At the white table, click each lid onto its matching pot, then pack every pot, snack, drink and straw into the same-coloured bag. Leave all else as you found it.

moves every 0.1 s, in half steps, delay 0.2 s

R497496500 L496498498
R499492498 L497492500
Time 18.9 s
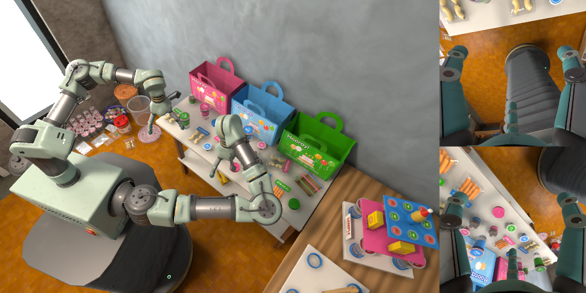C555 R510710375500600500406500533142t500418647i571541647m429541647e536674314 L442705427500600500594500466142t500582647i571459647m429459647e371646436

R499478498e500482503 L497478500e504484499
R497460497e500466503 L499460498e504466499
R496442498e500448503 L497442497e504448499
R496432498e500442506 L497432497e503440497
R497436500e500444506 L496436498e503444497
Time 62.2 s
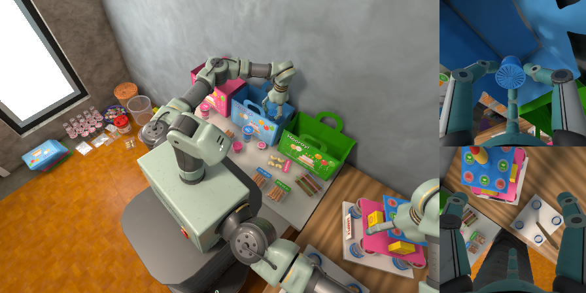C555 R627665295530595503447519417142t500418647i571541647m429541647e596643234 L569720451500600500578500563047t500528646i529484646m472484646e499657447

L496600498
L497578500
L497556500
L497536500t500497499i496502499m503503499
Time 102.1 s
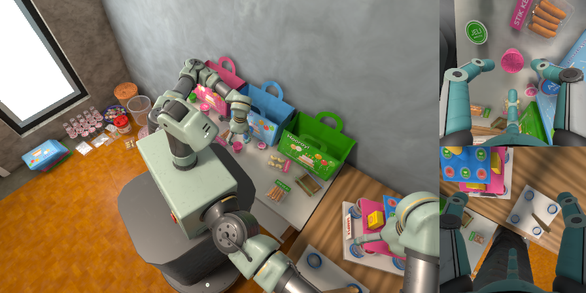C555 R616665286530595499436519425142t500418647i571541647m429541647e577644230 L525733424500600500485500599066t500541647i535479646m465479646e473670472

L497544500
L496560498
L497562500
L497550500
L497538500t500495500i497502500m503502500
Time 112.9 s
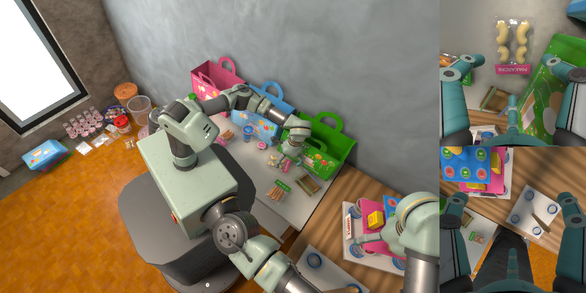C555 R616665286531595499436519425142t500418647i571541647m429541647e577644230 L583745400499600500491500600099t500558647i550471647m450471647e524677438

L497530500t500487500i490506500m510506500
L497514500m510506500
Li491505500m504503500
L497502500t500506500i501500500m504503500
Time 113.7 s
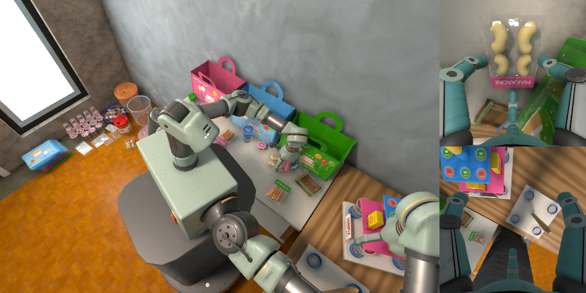C555 R617665286530595499436519425142t500418647i571541647m429541647e577644230 L583755400499600500491500600081t500551647i544474647m462479646e523684435

L494478500
L490446501
L476406506m501500500
L455378510
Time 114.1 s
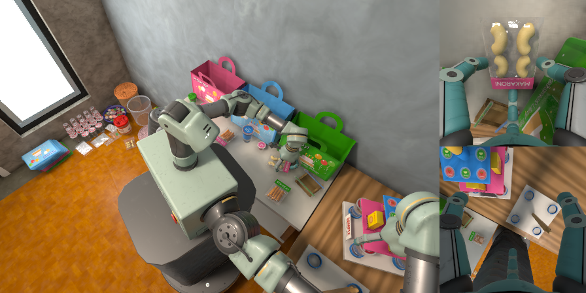C555 R616665286530595499436519425142t500418647i571541647m429541647e577644230 L583753400500600500491500600075t500549646i542474646m467481646e523684436

L439360519500502500500e466424559
L430354530500504500500e461414561
L428354539500508500500i495507500e452412561
L429356549500510500500
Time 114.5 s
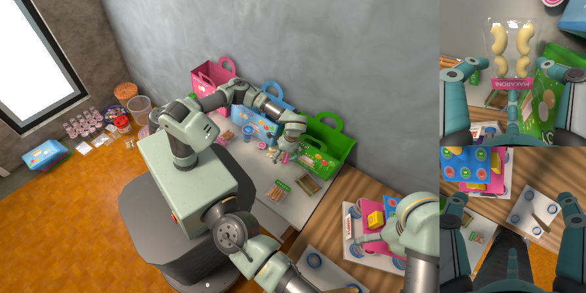C555 R617665286530595499436519425142t500418647i571541647m429541647e577644230 L576734402500600500491500600074t500548646i542474646m467481646e520673443

L430356556501512502500
L431360564501512502500
L429364571501514502500
L427370577500514500500
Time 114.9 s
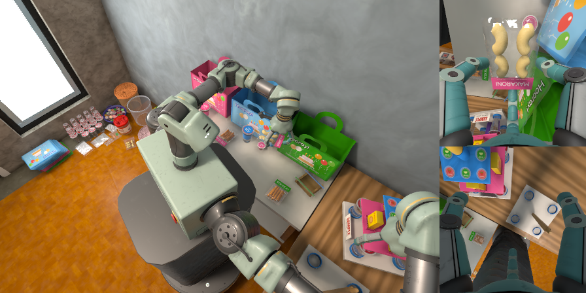C555 R616665286530595499436519425142t500418647i571541647m429541647e577644230 L565711410501600501497499600074t500548646i542475647m467481646e511658453

L423384589500512500500
L418404604501512502500
L413430619501510502500
L411454629498510501500
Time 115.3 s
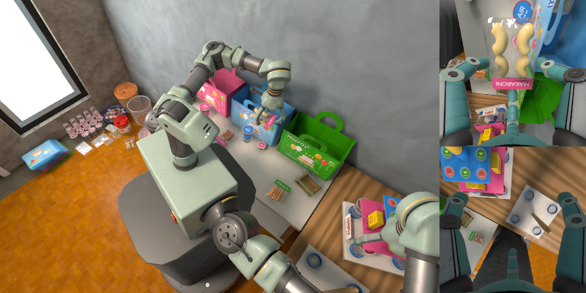C555 R616665286530595499436519425142t500418647i571541647m429541647e577644230 L554690424501600501504499600074t500548646i542475647m467481646e498643462

L408474634498508501500i496507499
L409488639500508500500
L409496639500508500500
L410500640
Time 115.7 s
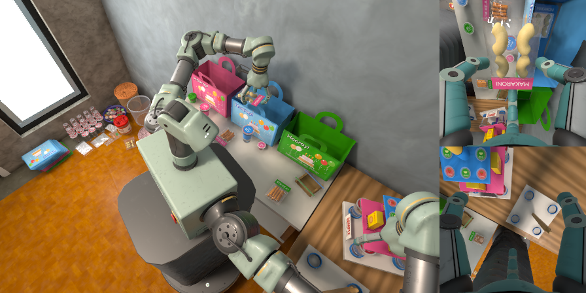C555 R616665286530595499436519425142t500418647i571541647m429541647e577644230 L540683445500600501510499600074t500548646i542475647m467481646e477637469

L410502640500506500500
L410502640501506502500
L410502640501508502500
L410504640501508502500
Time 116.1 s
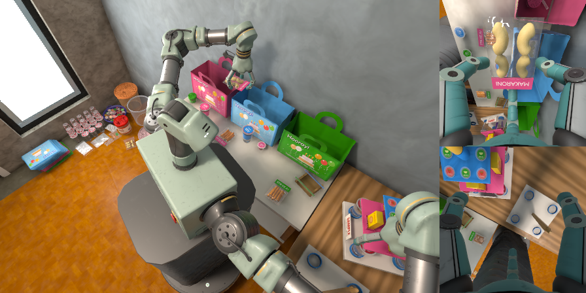C555 R616665286530595499436519425142t500418647i571541647m429541647e577644229 L526683469501600500513500599074t500548646i542475647m467481646e458637472

L410504640500508500500
L410506640500508500500
L409508639
L410510637501508502500
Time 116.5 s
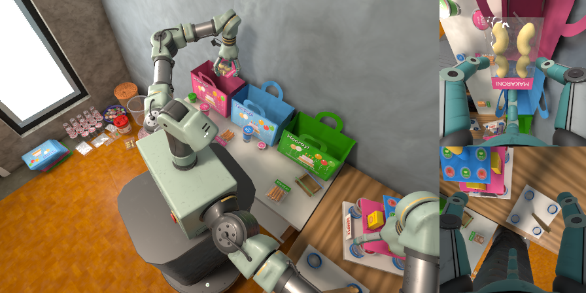C555 R616665286531595499436519425142t500418647i571541647m429541647e577644230 L512684492500600500518500598074t500548646i542475647m467481646e446638473

L418518628
L429532610503506500500
L446544584503504500500
L465552552503504500500
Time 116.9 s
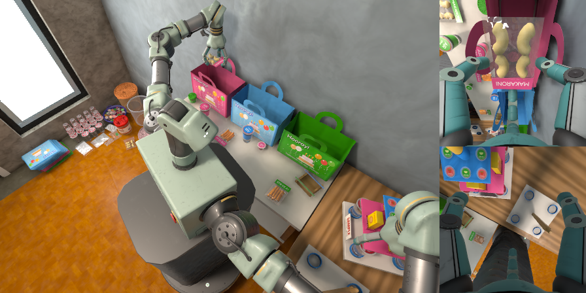C555 R616665286531595499436519425142t500418647i571541647m429541647e577644230 L497687517500600499521501598074t500548646i542476647m467481646e443640473

L483544526
L494528508
hold
hold
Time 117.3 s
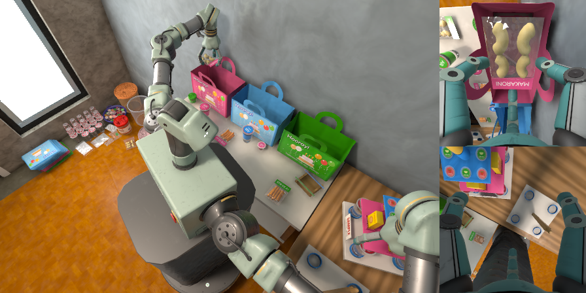C555 R616665286531595498436519425142t500418647i571541647m429541647e577644230 L492695524500600500523500597074t500548646i542476647m467481646e444643473

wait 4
L499496496
hold
hold
hold
L497532497
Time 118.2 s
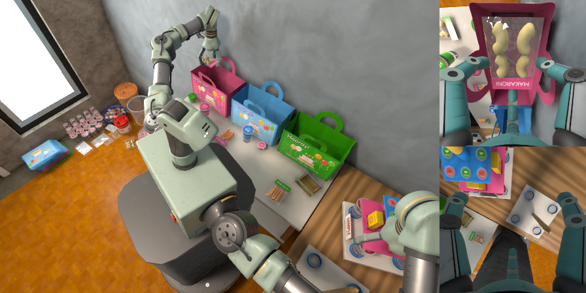C555 R616665286531595498436519425142t500418647i571541647m429541647e577644230 L493695524500600500523500597074t500548646i542476647m467481646e444644473

L499568498
L497612497
L499636498
L497650497
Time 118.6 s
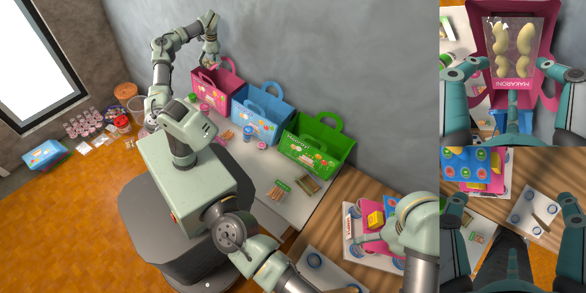C555 R616665286531595499436519425142t500418647i571541647m429541647e577644230 L493702524500600500523500597074t500548646i542476647m467481646e443646474

L499654498
L497652497
L499646498
L499630498
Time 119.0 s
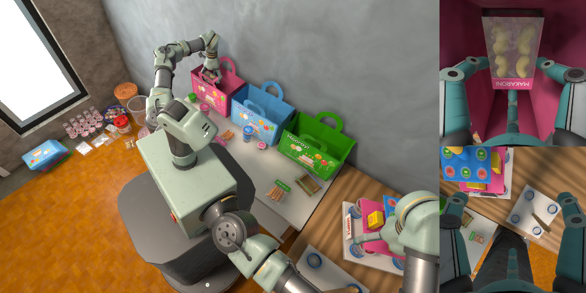C555 R616665286531595498436519425142t500418647i571541647m429541647e577644230 L493727524500600500523500597074t500548646i542476647m467481646e443656474

L499610498
L499580498
L497554497t500496500i497505500
L497530497t500499500i499502500
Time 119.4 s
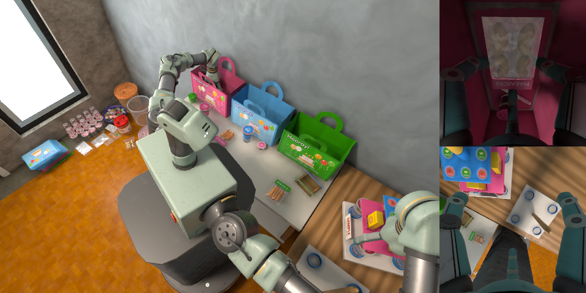C555 R616665286531595499436519425142t500418647i571541647m429541647e577644230 L493748524500600500523500597074t500548646i542476647m467481646e447667474

L499514498t500501500i501500500m499500500
Lt500502500i502499500m498499500
Lt500503500i503498500m496498500
Lt500504500i503498500m496497500
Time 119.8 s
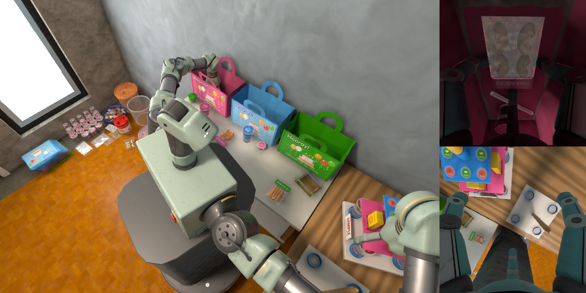C555 R616665286531595499436519425142t500418647i571541647m429541647e577644230 L493754524500600500523500597076t500550646i543475647m467481646e449671474

Lt500508500i507496500m486492501
Lt500505500i505497500
Lt500502500i502499500
L497488497
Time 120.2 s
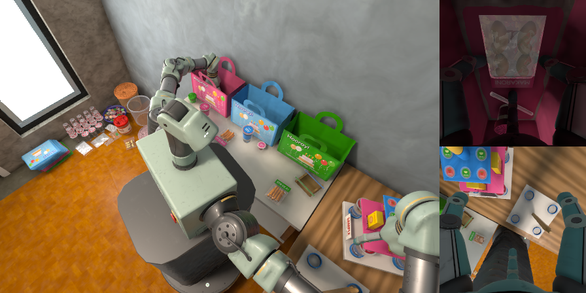C555 R616665286531595499436519425142t500418647i571541647m429541647e577644230 L493754524500600500523500597091t500556646i548472647m458476646e449671474

L497460497m498499500
L499422498
L499382498
L500354497
